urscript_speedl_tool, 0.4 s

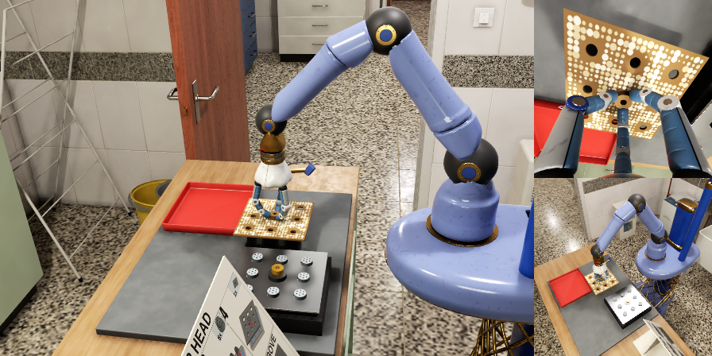R -15 756 1207, 0 100 0, -44 0 -90, 20, tips 0 -17 146, 16 10 146, -16 9 146. Base. Camera 841, -2 48 88, 100 5 0

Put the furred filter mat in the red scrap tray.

speedl(in_tool([-0.245, -0.047, 0.001, 0.00, 0.00, 0.00]), a=5)
rq_move(246)
set_thumb([0.000, 0.000, 0.000])
set_index([0.000, 0.000, 0.000])
set_middle([0.000, 0.000, 0.000])
set_base([0.000, 0.000, 0.000])
